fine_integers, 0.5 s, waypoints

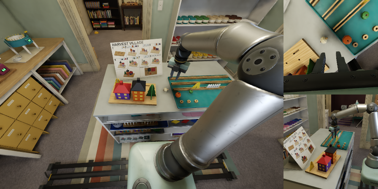R 481 -82 169, 0 1 -100, -59 -81 0, 26. Base. Head -2 51. Camera 8 148 590, 62 -2 -78, -3 -100 0
48114,-8175,16862,-29797,9785,34,2620,0,0,0,-312,8984

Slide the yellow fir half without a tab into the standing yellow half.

50303,-23336,14475,-25809,17951,28,2620,1,-4,0,-320,8982
